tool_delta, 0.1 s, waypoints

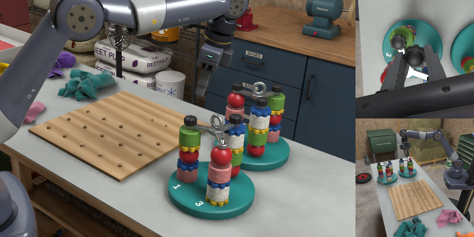R 77 442 1035, -20 98 6, 27 0 96, 29. Base. Camera 719, 2 45 89, 100 -4 0

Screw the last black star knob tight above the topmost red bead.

R440424503504500482471 B500500500
